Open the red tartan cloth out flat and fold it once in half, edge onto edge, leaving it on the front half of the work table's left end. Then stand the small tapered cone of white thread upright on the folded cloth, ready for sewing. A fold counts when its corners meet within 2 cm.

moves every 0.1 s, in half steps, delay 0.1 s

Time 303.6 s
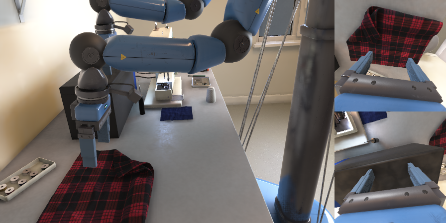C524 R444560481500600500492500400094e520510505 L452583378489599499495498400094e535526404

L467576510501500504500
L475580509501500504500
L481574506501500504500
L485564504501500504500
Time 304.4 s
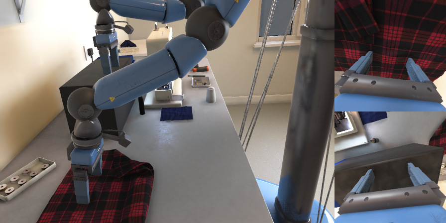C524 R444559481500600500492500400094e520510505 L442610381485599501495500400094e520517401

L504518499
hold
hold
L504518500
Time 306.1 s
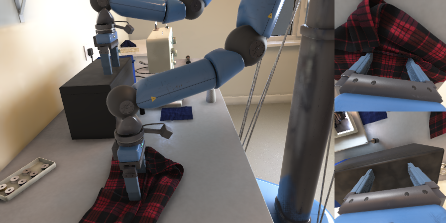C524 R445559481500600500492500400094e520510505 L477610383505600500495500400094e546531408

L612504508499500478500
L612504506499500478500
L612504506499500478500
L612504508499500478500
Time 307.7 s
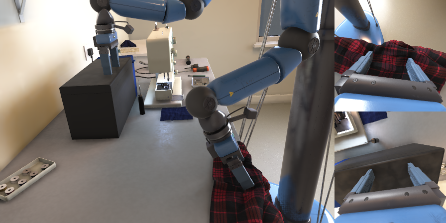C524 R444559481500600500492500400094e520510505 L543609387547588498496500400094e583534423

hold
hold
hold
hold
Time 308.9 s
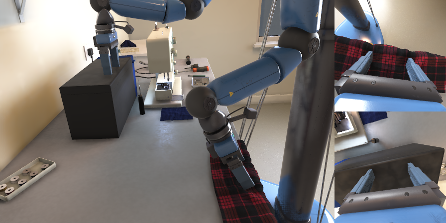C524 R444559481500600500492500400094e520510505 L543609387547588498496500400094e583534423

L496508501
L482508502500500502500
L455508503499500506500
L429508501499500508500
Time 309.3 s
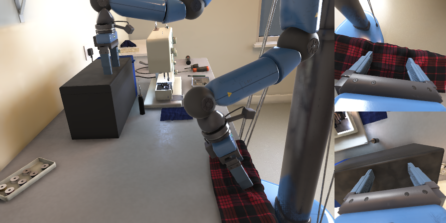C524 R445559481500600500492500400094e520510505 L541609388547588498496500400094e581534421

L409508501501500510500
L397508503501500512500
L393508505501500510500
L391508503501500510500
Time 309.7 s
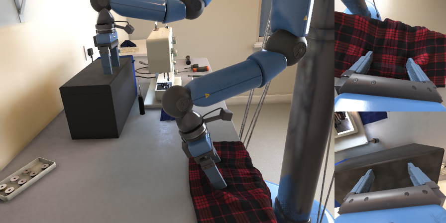C524 R445559481500600500492500400094e520510505 L523609388541591498496500400094e571535417

L391508503501500510500
L393508505501500510500
L393508505501500508500
L393508505499500508500
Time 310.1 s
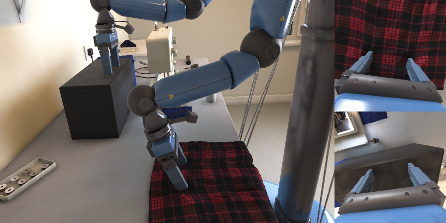C524 R445559481500600500492500400094e520510505 L497609389535594499495500400094e548531410

L393508505499500508500
L395508503501500506500
L407508503499498506500
L421508502
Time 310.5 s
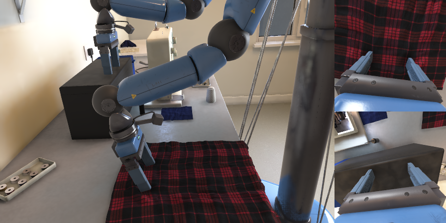C524 R445559481500600500492500400094e520510505 L474610390531595499495500400094e526522407

L445508501500500504500
L466506502500500504497
L484498502498496504500
L492486499494488503490
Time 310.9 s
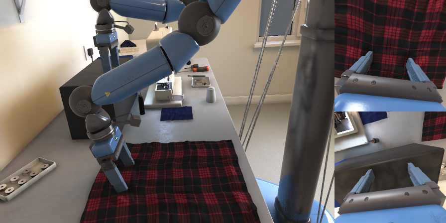C524 R445559481500600500492500400094e520510505 L464610390529596499496500400094e516515405

L492466499489478505494
L488452501487468508492
L484464502484456514500
L478482501480448516482
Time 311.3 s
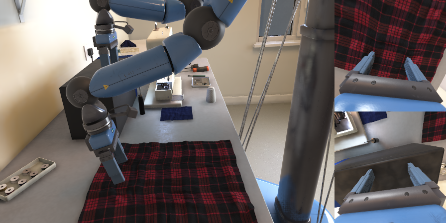C524 R444559481500600500492500400094e520510505 L461602390524597496516492402084e522520408

L474496501480442516500
L471504503482440518474
L471504503484440518500
L472502501486440518490
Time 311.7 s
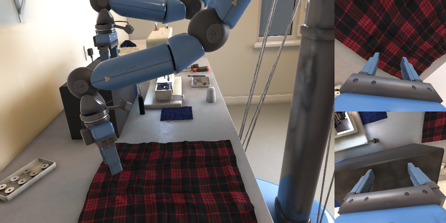C524 R444559481500600500492500400094e520510505 L455602391515598490558483420056e522520409

L472500501486440518500
L474498501487440521490
L473498503489440521500
L474498501492442519494
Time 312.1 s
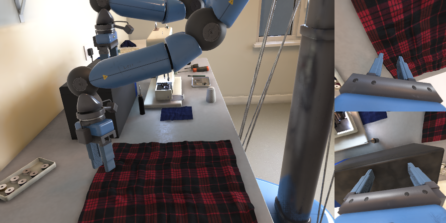C524 R444559481500600500492500400094e520510505 L449602391506599484589488457036e521519410

L476498501494452517500
L482500502494462515500
L488500501497472512500
L494500501499484508500
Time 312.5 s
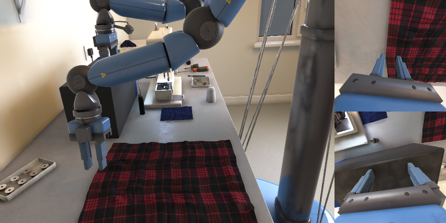C524 R444559481500600500492500400094e520510505 L445602391501598481599497488030e520519411

L498500500500492502500
L500500500500498500497
hold
hold
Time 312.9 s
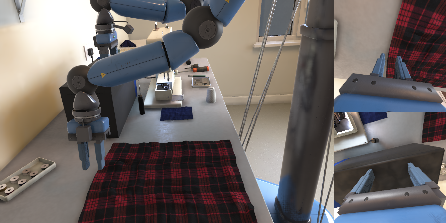C524 R444559481500600500492500400094e520510505 L444602391499598480600500496030e519519411

hold
hold
hold
L502506500
L504514500
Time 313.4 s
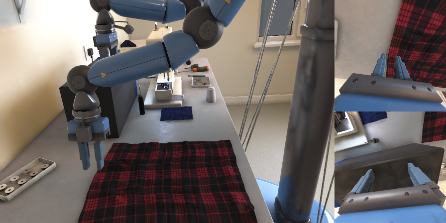C524 R444559481500600500492500400094e520510505 L444602391499598480600500496027e520519411

L506522501
L508528501
L506528501
L502524500
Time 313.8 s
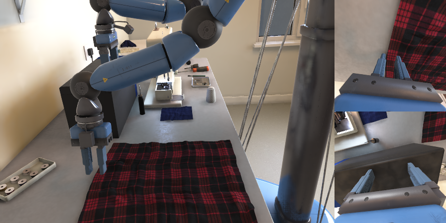C524 R444559481500600500492500400094e520510505 L445607391499598480600500496027e518518411

L500518500
L502514500
L502510500
L502510500500500500493
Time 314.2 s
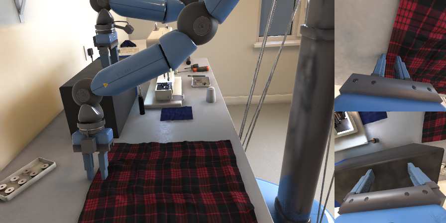C524 R445559481500600500492500400094e520510505 L445610391499598480600500495028e516516411

hold
hold
hold
hold
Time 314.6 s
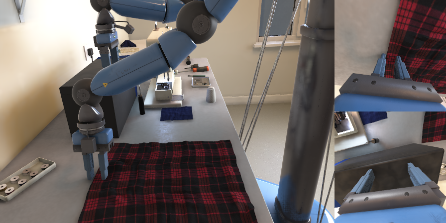C524 R445559481500600500492500400094e520510505 L445610391499598480600500495028e515515411

L502510500500500502497
hold
hold
L502510500500500500491
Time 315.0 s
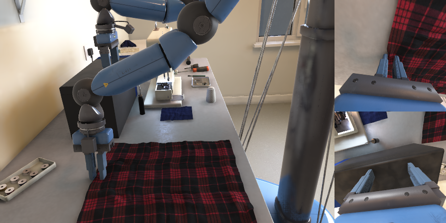C524 R445559481500600500492500400094e520510505 L445610391499598480600500495018e516516411

L502510500500500500491
L502510500500500500504
hold
hold
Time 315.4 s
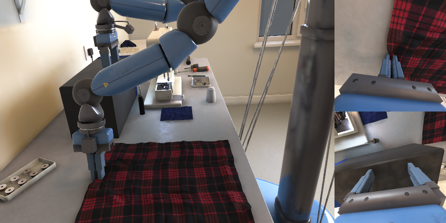C524 R445559481500600500492500400094e520510505 L445610391499598480600500495009e516516411

hold
L504510500500498500494
L504510500500498500494
L502510500500500500494
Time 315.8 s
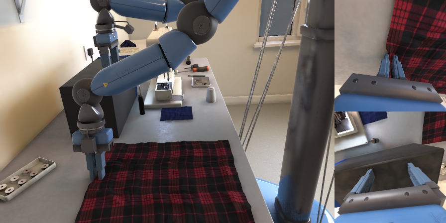C524 R445559481500600500492500400094e520510505 L445610391499598480600500496012e516516411

hold
L504510500500500500505
hold
L504510499500500498495
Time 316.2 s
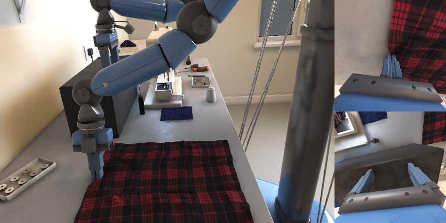C524 R445559481500600500492500400094e520510505 L445610391498598480600501496004e516516411

hold
hold
hold
hold
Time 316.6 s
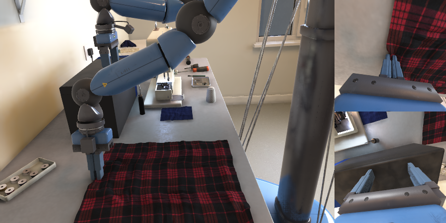C524 R445559481500600500492500400094e520510505 L444610391499598480600500496002e515515411

L506510501500500500500
hold
hold
hold
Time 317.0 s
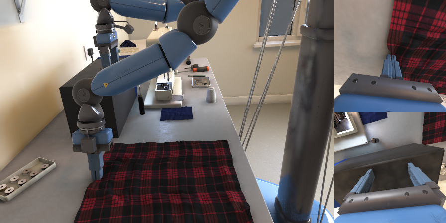C524 R445559481500600500492500400094e520510505 L444610391498598480600501496002e516516411

hold
L506502499
L510492499
L516474498
L526460499
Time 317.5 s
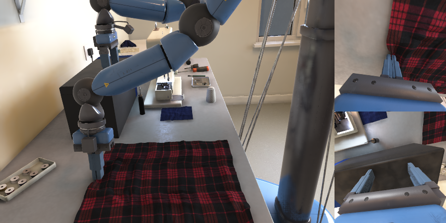C524 R444560481500600500492500400094e520510505 L445609391499598480600500496002e518518411

L542460499
L557468497498500498500
L569480496
L577490495
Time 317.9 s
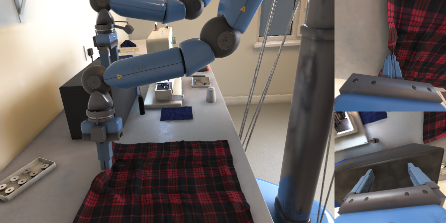C524 R444559481500600500492500400094e520510505 L454601391499598480600500495002e532526412

L587496495
L593498495498498498500
L597498496
L597498496499500496500
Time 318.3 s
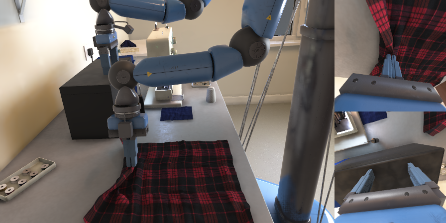C524 R444560481500600500492500400094e520510505 L472600390500598479600499496002e551533414

L597500496
L597500494
L595498494498500498500
L591498495
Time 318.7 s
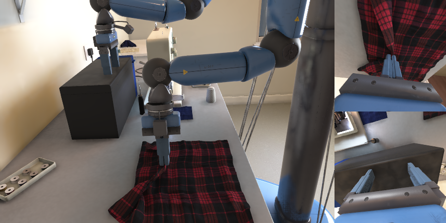C524 R444559481500600500492500400094e520510505 L497599389501598479600498496002e576535418

L583504496
L573508497498500498500
L563512498
L553514498
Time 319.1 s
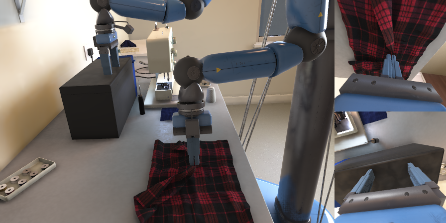C524 R444559481500600500492500400094e520510505 L512600388502597478600497496002e588533421

L538512499498498498500
L526508499
L512504499
hold
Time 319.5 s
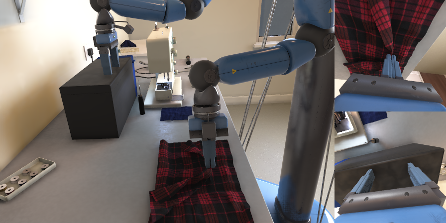C524 R444559481500600500492500400094e520510505 L522603388503597477600496497002e595531424

hold
hold
L506500499498500498500
L516500498496500498500
L531500498493500495500
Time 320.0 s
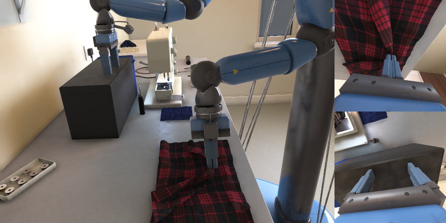C524 R444559481500600500492500400094e520510505 L524603388505597475600494497002e596531424

L540500499489500493500
L547502498487500492500
L545502497489500493500
L532502498493498493500
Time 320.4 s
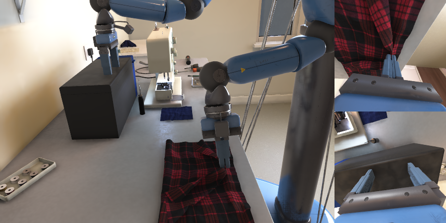C524 R444559481500600500492500400094e520510505 L533603387509594467599489497002e603529424

L520500498495500495512
L510500499
hold
hold
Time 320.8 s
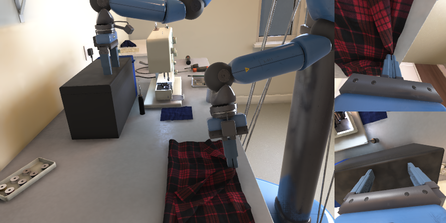C524 R444559481500600500492500400094e520510505 L536603387511593465599487498002e605528424

hold
hold
L500500500500500500514
hold
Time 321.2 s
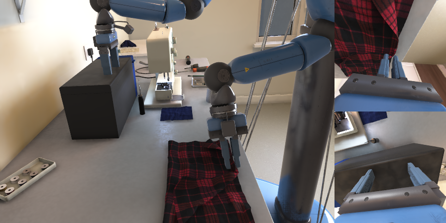C524 R444559481500600500492500400094e520510505 L536603387511593465599487498028e604528424

hold
hold
L500498500
L500490500
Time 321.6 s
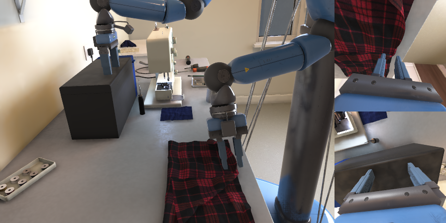C524 R444559481500600500492500400094e520510505 L536603387511593465599487498028e604528424

L498478502500500500508
L492462503502506496500
L482454502505518493512
L466470502511536489500
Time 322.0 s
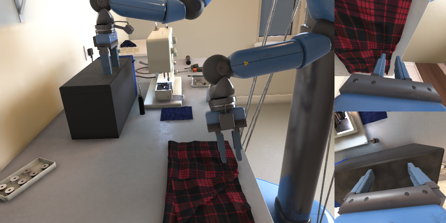C524 R444559481500600500492500400094e520510505 L533596387511593466598485491034e604528424

L455494505520552486511
L451506504522560485500
L449506504522564489504
L449504506521566491500
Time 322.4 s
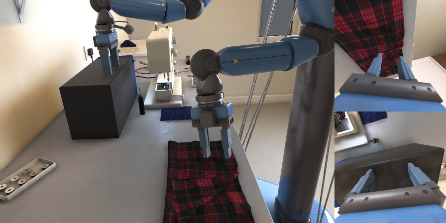C524 R444559481500600500492500400094e520510505 L524596388509596475586480453049e597531424

L451504506521566493505
L449504504521564494500
L449504504519564496505
L449502506516566498500
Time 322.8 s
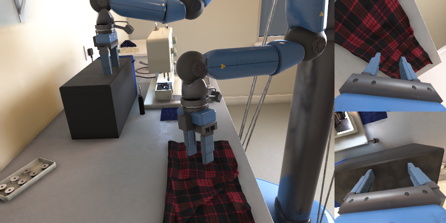C524 R444559481500600500492500400094e520510505 L513597389505599488552487415058e587533422

L451502506516564500500
L457502505514556502500
L465500504510546503504
L478500501506532503500
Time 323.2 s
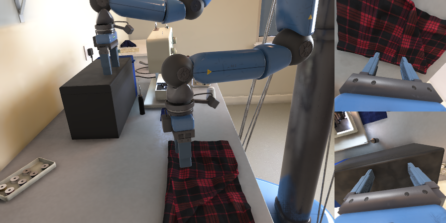C524 R444560481500600500492500400094e520510505 L503597390501600497509497400063e578535419

L486500500504520502500
L494500501502510500500
hold
hold
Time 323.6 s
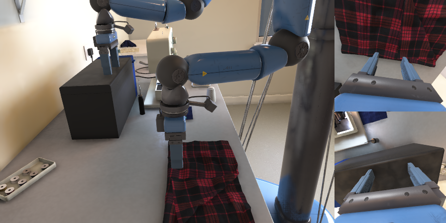C524 R444559481500600500492500400094e520510505 L500597391500600500495500400063e575535418

hold
L500506504500500500497
L499516508500500500494
L500528514
L500538516
